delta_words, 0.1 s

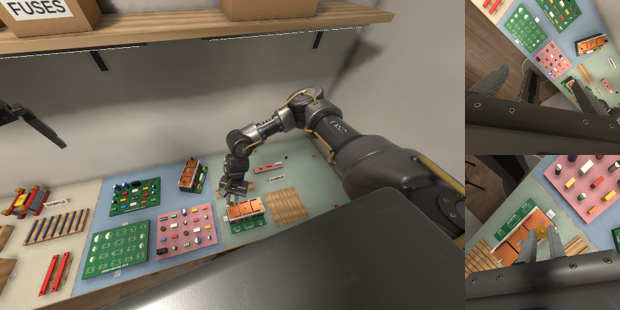R -3 650 249, -9 94 -33, -96 0 27, 20. L -400 237 173, 0 100 0, 64 0 77, 110. Base. Head -20 52. Camera 795, 0 79 62, 100 0 0

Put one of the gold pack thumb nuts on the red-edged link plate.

R left 1 down 4 near 3 tipaway 0 close 20 L right 0 B500500500
